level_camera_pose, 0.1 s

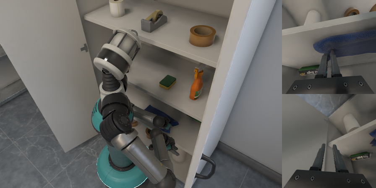R 160 1064 609, 52 85 6, -10 -1 100, 25. L 152 1151 860, 38 80 46, -73 -5 68, 8. Camera 1170, -3 70 72, 100 4 0
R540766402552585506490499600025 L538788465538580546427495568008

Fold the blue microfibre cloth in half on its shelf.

L537787466537581545427496568005
